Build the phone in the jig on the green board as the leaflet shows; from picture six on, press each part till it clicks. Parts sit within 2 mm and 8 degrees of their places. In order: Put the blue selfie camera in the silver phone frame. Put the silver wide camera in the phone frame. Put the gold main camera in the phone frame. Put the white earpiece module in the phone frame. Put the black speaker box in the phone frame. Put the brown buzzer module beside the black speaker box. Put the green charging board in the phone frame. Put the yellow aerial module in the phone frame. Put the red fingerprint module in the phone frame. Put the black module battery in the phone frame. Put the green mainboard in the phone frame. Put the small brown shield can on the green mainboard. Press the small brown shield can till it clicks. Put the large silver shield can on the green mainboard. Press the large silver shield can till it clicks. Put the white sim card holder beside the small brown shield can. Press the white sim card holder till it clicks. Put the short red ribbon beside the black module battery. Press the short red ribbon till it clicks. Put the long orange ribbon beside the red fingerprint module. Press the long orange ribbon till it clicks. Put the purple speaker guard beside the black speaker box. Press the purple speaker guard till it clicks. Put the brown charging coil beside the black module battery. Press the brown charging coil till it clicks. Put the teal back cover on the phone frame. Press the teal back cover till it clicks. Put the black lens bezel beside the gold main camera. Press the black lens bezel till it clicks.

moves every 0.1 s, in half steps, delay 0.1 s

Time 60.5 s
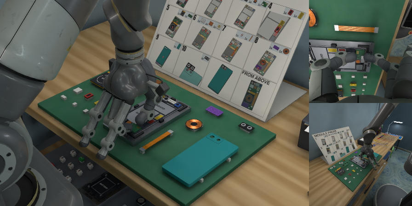C534 R483666474500600500429500430015t500479658i530619662m500517660r470618663e492522409

hold
hold
Rt500501500i500501499
Rt500500499i500501500m500499500
Rt500498500m500502500
Rt500497500m500503500
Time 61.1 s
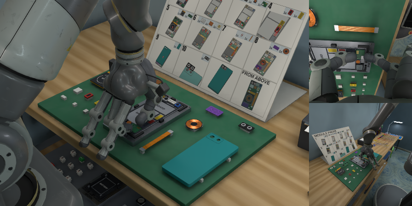C534 R483666474500600500429500430015t500479658i530619662m500518660r470618663e492522409

Rt500498500
Ri500502498m500502500r500502498
R500492500
R498480502i500502498r500503498
R488474514t500497500i500503498m500503500r500504497
